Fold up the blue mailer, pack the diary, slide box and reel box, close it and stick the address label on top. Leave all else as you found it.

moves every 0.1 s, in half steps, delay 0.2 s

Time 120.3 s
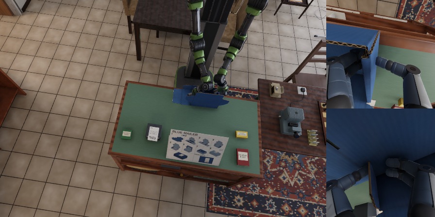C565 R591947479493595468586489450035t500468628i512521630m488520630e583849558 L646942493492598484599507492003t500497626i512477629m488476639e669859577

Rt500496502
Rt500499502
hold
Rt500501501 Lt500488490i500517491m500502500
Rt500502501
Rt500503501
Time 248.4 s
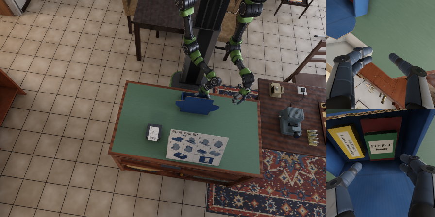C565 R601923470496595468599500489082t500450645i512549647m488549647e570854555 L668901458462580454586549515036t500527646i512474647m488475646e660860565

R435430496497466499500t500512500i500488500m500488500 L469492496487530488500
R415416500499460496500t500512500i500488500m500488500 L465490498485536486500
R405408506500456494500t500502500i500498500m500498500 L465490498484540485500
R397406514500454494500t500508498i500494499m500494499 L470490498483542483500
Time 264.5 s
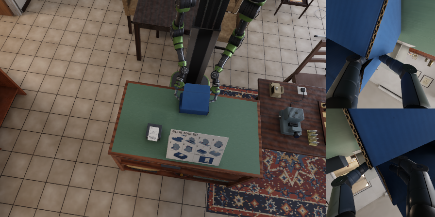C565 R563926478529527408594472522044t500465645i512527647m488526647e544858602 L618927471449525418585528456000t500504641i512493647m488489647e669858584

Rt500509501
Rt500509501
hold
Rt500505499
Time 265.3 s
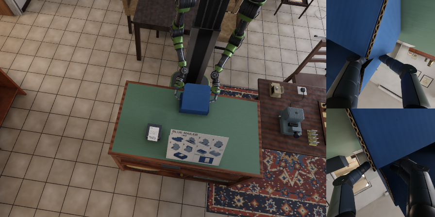C565 R563926477529527408594472521040t500470646i512528647m488527647e545858601 L618927471449525418586528456000t500504641i512493647m488489647e669858585

R505496513
R508492535499498498500
R509486556t500505499
R508480569
R497468575500498500500t500499500
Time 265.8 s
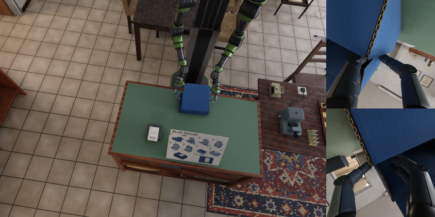C565 R563925482530526408593472522036t500474645i512528647m488527647e543857606 L618927471449525418585528456000t500504641i512493647m488489647e669858585

R486458579501498502500t500497501
R479442584505494507500
R484426591507488513500
R488414591511480519500t500499500
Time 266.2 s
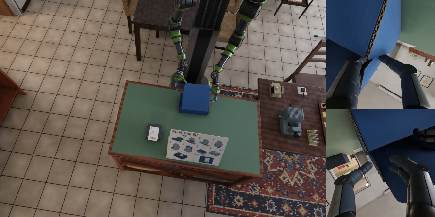C565 R562920494530527409593472523037t500473645i512528647m488527647e538854615 L618927471449525418585528456000t500504641i512493647m488489647e669858584

R491406588513474525500
R496408573516472528500
R501412555517470530500
R506418530517468530500
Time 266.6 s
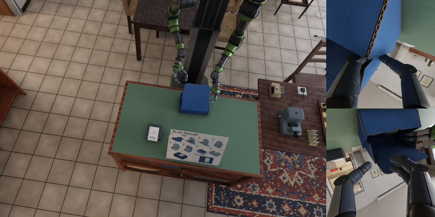C565 R560904511538540416593483533038t500472646i512528647m488527647e533841638 L618927471449525418586527456000t500504641i512493647m488489647e669859584

R511424507517466530500
R515430484515466531500
R523434464515466531500
R530442447515466531500
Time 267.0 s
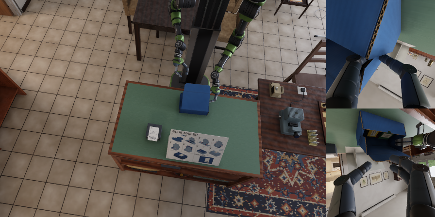C565 R561890515544555429587494549038t500472646i512528647m488527647e541836645 L618927471449525418586527456000t500504641i512493647m488489647e669859584

R537448432517466530500
R544456421518466532500
R547464411516466533500
R553472409516466533500
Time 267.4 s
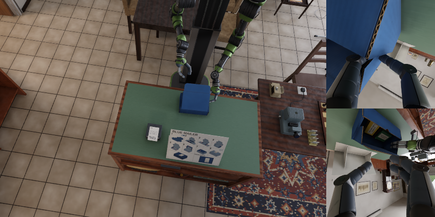C565 R566881505545569443576504565038t500472646i512528647m488527647e542846632 L618927471449525418586527456000t500504641i512493647m488489647e669859584

R554482408514468533500
R556488414515468535500
R557496420513470536500
R557504429513470536500
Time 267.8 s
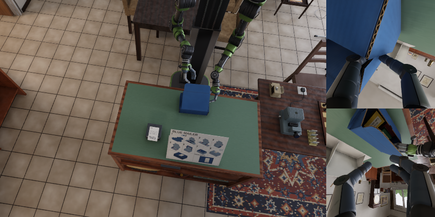C565 R575878490539582458561511579038t500472646i512528647m488527647e543857607 L618927471449525418586527456000t500504641i512493647m488489647e669858584

R556512437513472536500
R558518448513472536500
R558524460513472536500
R560530472513472536500
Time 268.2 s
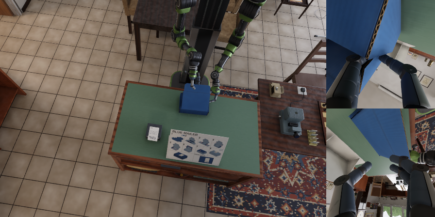C565 R584880479526592471543516589038t500472646i512528647m488527647e548860586 L618927471449525418586527456000t500504641i512493647m488489647e669858584

R562534484513472536500
R566538500512474534500
R570540518511474532500
R566534530509480524500
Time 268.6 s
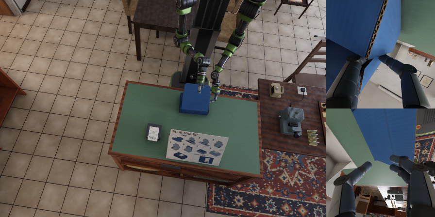C565 R594886475510598481524516596038t500472646i512528647m488527647e554860575 L618927471449525418586528456000t500504641i512493647m488489647e669858585

R557524535506486517500
R538514529 Lt500485492m500524488
hold
hold
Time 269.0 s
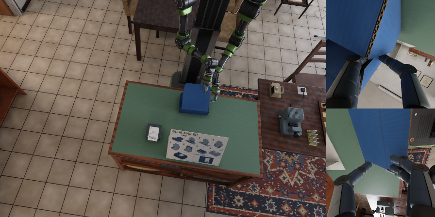C565 R604891481499599486513514598038t500472646i512528647m488527647e557859573 L618927471449525418585528456000t500504641i512493647m488489647e669858585

R503502501
hold
R502500499
hold
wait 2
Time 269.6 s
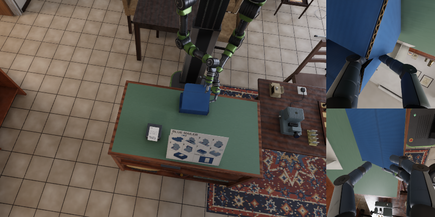C565 R605891481499599486513514598038t500472646i512528647m488527647e557859573 L618927471449525418585528456000t500504641i512493647m488489647e669858585

R501500497
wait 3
R502516512496500501500
R502532523492500501500
R503546531486500503500
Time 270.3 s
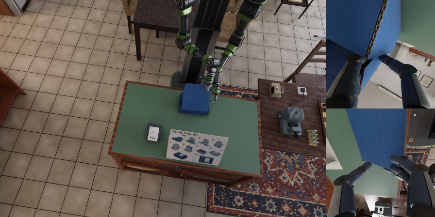C565 R605891481499599486513514598038t500472646i512528647m488527647e557859573 L618927471449525418585528456000t500504641i512493647m488489647e669858585

R503546531484500502500
R502546525482500502500
R502544518481500500500
R502540512479500501500i500503501m500502501
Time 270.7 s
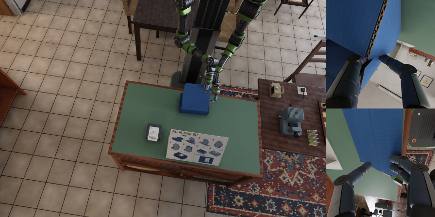C565 R605897485498598480513521597037t500472646i512526646m488527646e554860578 L618927471449525418585527456000t500504641i512493647m488489647e669858584

R502536506479500501500m500503501
R503532501477500502500i500505502
R501530497477500502500m500504502
R501526496480500503500i500506502m500505502
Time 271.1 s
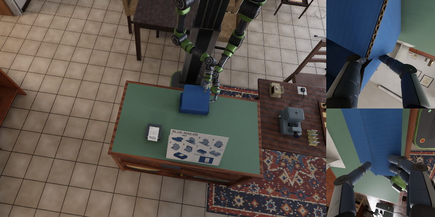C565 R606903487497594467512533594036t500472646i512524646m488525646e549860584 L618927471449525418586527456000t500504641i512493647m488489647e669858584

R501524496482500502500
Ri500505501
R501512497i500505501m500505501
hold
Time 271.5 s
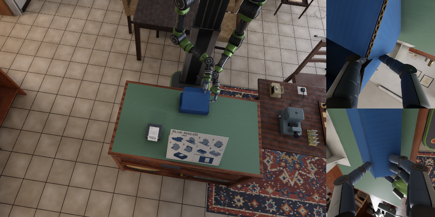C565 R606906487496590457512543589038t500472646i512527647m488526647e547860585 L618927471449525418586527456000t500504641i512493647m488489647e669858584

hold
Ri500502500
R499504496 Lt500487494i500518490m500522489
R498498488502498499500i500501500 L505510502500500500500t500490496i500515492m500520491
R498490477 L505508502498500501500t500492497i500514493m500518492
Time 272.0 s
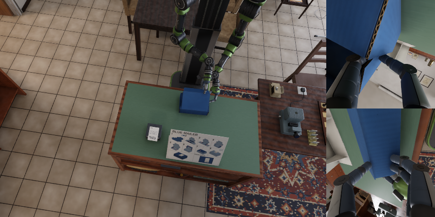C565 R606907487496589455512545588040t500472645i512530647m488528647e547860585 L618927471449525418586527456000t500504641i512493647m488489647e669858584

R498486465504498501500i500499500 L505506502494500502500t500494498i500512494m500517493
R499488460506500500500i500498500m500499500 L504504501494500502500t500495498m500516493
R497492463508500499500m500496500 L504502501492500501500t500495498i500511494m500515493
R497496469511500500500i500496500m500494499 L504500501492500501500t500495499i500510495
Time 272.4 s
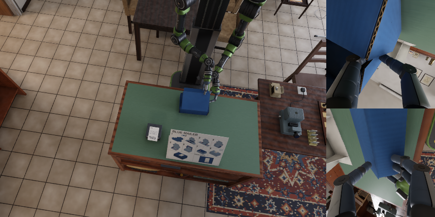C565 R605905483497590457511543590044t500472645i512531647m488534648e549860584 L618927472449522417585526455000t500505642i512493647m488489648e669859584

R498496475511500500500i500495499m500493499 L504498501492500501500m500514494
R498498482511500500500i500494499m500492499 L503496503492500501500t500495498i500509496
R498498484510500499500i500493499m500491499 L503494503492498501500m500513494
R497500484512500498500i500493499m500490498 L501494504490500501500i500508496
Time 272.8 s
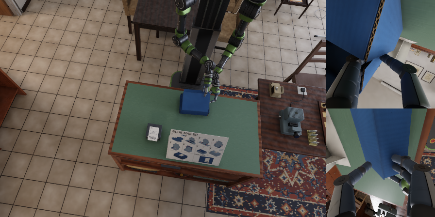C565 R605905479497593464511536593043t500472645i512531647m488533647e552860580 L619927471449518416585524453000t500506643i512493647m488489648e668859583

R497500484513502500500i500493499m500489498 L503494503490500501500
R497500484513502500500m500489498 L503494503490500501500m500512494
R499500485511500500500i500494499m500489498 L503494503490500501500
R497500486511500500500i500494499 L501494504490500501500
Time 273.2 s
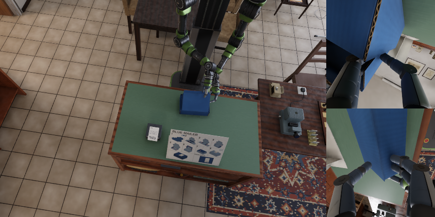C565 R605905477498596472511528595040t500472645i512528647m488530647e554860577 L619926471449513415585522452000t500507643i512493647m488490648e667859582

R497502486513500500500m500490498 L501494502490500501500
R498502488512502498500m500490498 L501494502490500501500i500507497
R498504488512502498500 L503494501490500501500
R496504489513500500500i500497500 L501494502492500501500
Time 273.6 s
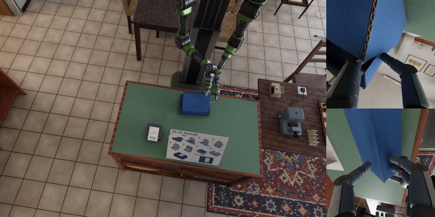C565 R605905475499598480511520597038t500472645i512526646m488528646e557859573 L619925470449508414585520451000t500507643i512493647m488490648e667859581

R497506491513500500500i500498500 L501494502494500500500
R497506491513500500500i500499500m500492499
R497506491513500500500
R497508491511500500500i500500501 Lt500492497i500506498m500511495
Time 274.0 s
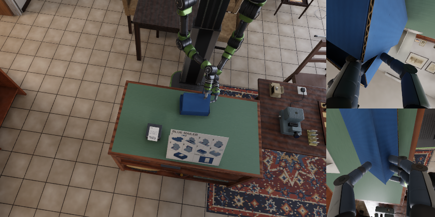C565 R605905474499599488511512599037t500472645i512525646m488526646e559859570 L619925470449505414585518451000t500507643i512493647m488490648e666859580

R497508492511500500500i500501500 L501496504
R497508492510500499500i500501500m500493499
Ri500501500
Rm500493500
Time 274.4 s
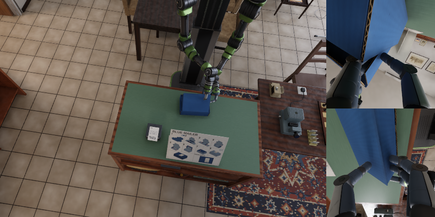C565 R605906473500600495511505599038t500472645i512526646m488527646e560858566 L619925470449505414585518450000t500507644i512493647m488490648e666859580

Ri500500501
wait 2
L499498503500500500500
hold
Rm500491499
L501498502t500491496i500505498
Ri500498499 Lt500495497i500503498m500506497
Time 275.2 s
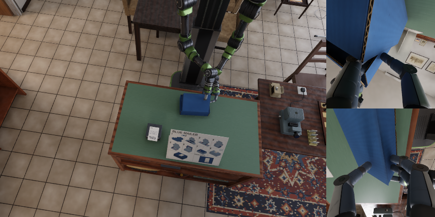C565 R605906473501600497511503599039t500472645i512528647m488528647e561858565 L619925470449505414585518450000t500507644i512493647m488490648e666859580

Lt500499500i500501500m500501500
Lt500501500i500499500m500499500
Lt500503500i500498500m500498500
Lt500504500i500497499m500497499
Lt500507500i500491499m500494499
Ri500501500m500495499 Lt500515501i500484499m500486498
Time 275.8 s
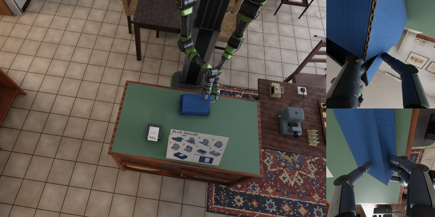C565 R605906473501600497511503599037t500472645i512527646m488526646e561858565 L619925471449505414585518450003t500510644i512491647m488488648e666859580

Rm500496499 Lt500515501i500484500m500486499
Rm500497499 Lt500511501m500487499
L498498501m500491500
Rm500497500 Lm500494500
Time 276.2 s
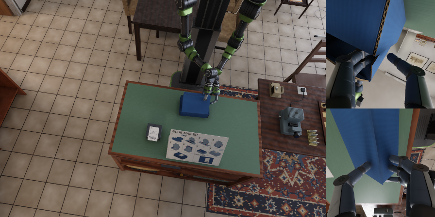C565 R605907473501600496511503599038t500471646i512527646m488524646e561858565 L619925470449505414585518450032t500525645i512476647m488476646e666859580

Rm500498500 Lt500501500
Rt500501500 Lt500501500
Rm500498500 Lm500499500
Rm500499500
Lm500500501
R498502501m500499500 L499498509
Rm500500501 L500496530m500501501
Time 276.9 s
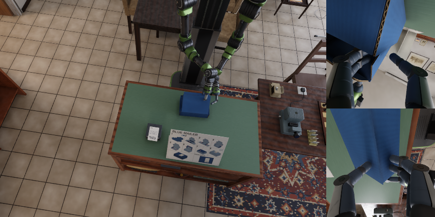C565 R605906473501600496511503599038t500471646i512527646m488525646e561858565 L619925470449505414585518450040t500528645i512473647m488470646e666859580

L504494552
L507492572m500501500
L510490577498500501500
Rm500497499 L517486572
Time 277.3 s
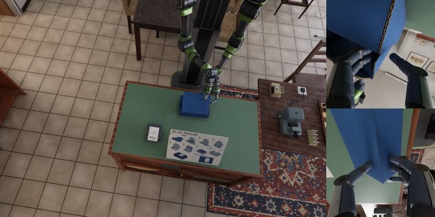C565 R605907473501600497511503599039t500472646i512528646m488529647e561858565 L619924474449505414585518451039t500528645i512473647m488472647e668859582

Rm500496499 L525484559503500501500
L527488541509500501500m500500499
L531494527518500502500
L538496516529502504500
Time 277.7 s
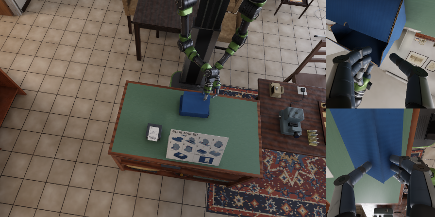C565 R605907473501600497511503599039t500472646i512528646m488529647e561858565 L622922486449505414585518451039t500528645i512473647m488472647e677856588

Rm500496499 L545494507538502506500
L549492500543502508500
Rm500495499 L545488490543502508500
L534488475538504506500
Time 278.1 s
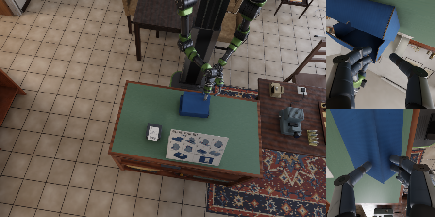C565 R605907473500600496511503599039t500472646i512528646m488528647e561858565 L629922489449520417584529455039t500528645i512473647m488472646e679852603

L521490463532504501500
L503500444531504497500
Rm500496500 L485514429536502494500
L470524428536502494500
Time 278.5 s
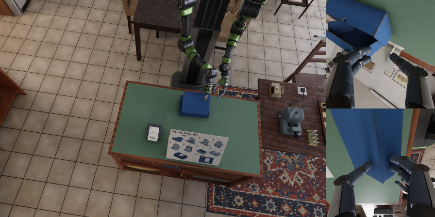C565 R605907473500600496511504599039t500472646i512528646m488527646e561858565 L635921486447535423583540461039t500528645i512473647m488472646e670851608

L463528437531502493500
L467530456520502495500
L477532476
L485532493
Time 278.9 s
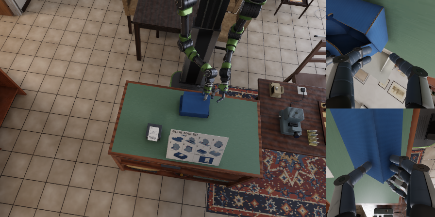C565 R605907472500600496511503599039t500472646i512528646m488527647e561858565 L631925473448552432584545469039t500528645i512473647m488472646e666857593

L489530500502500499500
L492522503
L495518504i500496501
Rm500498499 Li500495502
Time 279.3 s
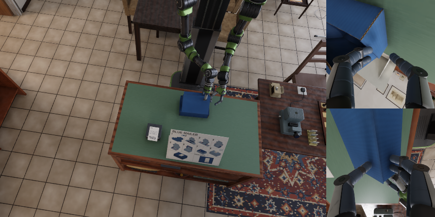C565 R605907473500600496511504599038t500472646i512528646m488526647e561858565 L629929471448553433584545470037t500528645i512476645m488472646e665858589

Li500495501
L498500501499500498500i500494501
Li500494501
Rm500499500
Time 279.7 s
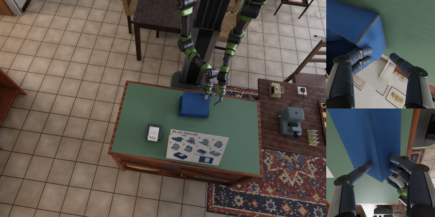C565 R605907472500600496511504599038t500472646i512528646m488526646e561858565 L628931471448554434584545471038t500528645i512475646m488472646e665858589

L498494501
Rt500499500 L500476500i500494501
L498464494
Rm500499501 L491462482497502499500i500495501
L484476474497504499500i500497501
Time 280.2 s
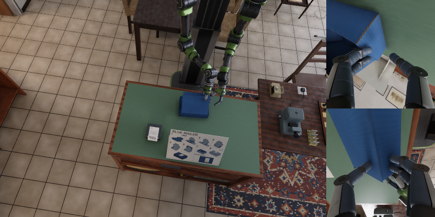C565 R605907472500600496511504599039t500471646i512528646m488527646e561858565 L628930471448554434584545470039t500528645i512473646m488472646e665858589

L484496472497506497500i500502500
Rt500501500 L486514479497504499500i500503499
Rm500499500 L490524491i500503499
Rm500499500 L495522498
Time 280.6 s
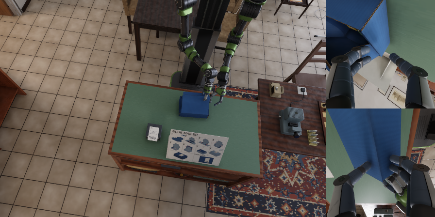C565 R605907472500600496511504599039t500471646i512528646m488527647e561858565 L626927467447554435584544468040t500528645i512471647m488472646e664859586

L497518503i500502500
Rm500500499
Li500503501
L499516504i500503501
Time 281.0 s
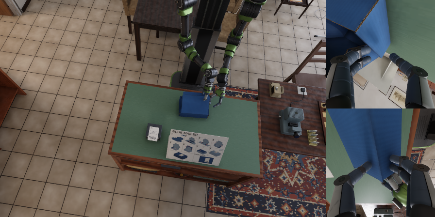C565 R605907473500600496511504599038t500472646i512528646m488527647e561858565 L626928466446552434583545467040t500528645i512471646m488472646e664859585

Li500504501
hold
R498500501496500501500
R498502501492500501500m500499501 Li500505501
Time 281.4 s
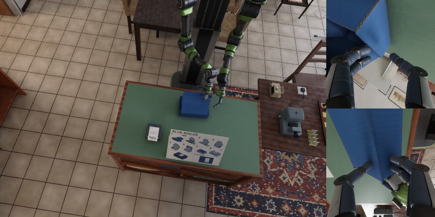C565 R605907473500600496511504599039t500472646i512528646m488528646e561858565 L626928466445552434583545467040t500528645i512471646m488472646e664859585

R497504503488500502500
R497504503485500501500 Li500506501
R497504503484500502500m500498500 Li500506501
R496504501484500502500
